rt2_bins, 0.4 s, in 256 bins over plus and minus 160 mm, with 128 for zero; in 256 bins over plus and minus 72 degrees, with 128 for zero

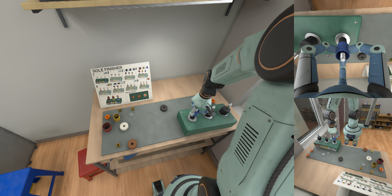R 354 -164 965, 0 1 -100, 53 85 0, 29, tips 0 -23 132, 19 10 131, -19 10 132. Base. Camera 48 194 1534, 63 -13 -76, -21 -98 0

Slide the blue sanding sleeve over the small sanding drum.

0 128 128 106 128 128 128 230 128 128 128 128 128 128 128 128 128 128 128 128
